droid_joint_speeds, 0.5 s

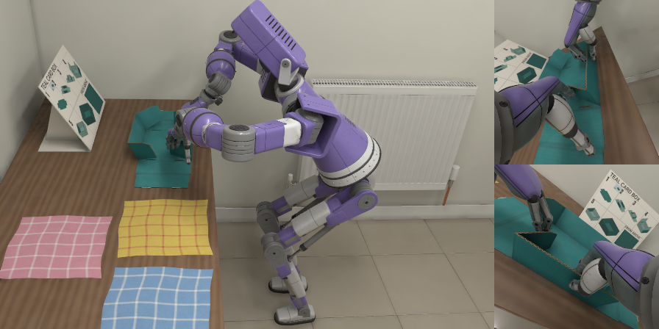R joints -39 128 73 139 54 -80 94, 462 -131 59, 1 0 -100, 100 -3 1, 0, tips 15 35 124, 21 47 124, 7 48 124, -12 48 122. L joints 140 44 -108 113 97 -42 -1, 495 40 58, 0 0 -100, -39 92 0, 96, tips 16 13 123, 20 -107 124, 5 -107 125, -12 -107 122. Torso joints 268. Base. Camera 470 1662 1051, -11 -84 -54, -99 9 6

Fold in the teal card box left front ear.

[0.01, 0.00, 0.01, 0.00, 0.01, 0.00, 0.00, 1.00, 0.000, 0.000, 0.000, 0.000, 0.000, 0.000, 0.000, -0.005, -0.004, 0.000, 0.000, 0.000, 0.02, 0.42, 0.17, 0.08, 0.44, -0.21, -0.67, 0.00, 0.000, 0.000, 0.000, 0.000, 0.000, 0.000, 0.000, 0.000, 0.000, 0.000, 0.000, 0.000, -0.003, 0.000, 0.000, 0.000]
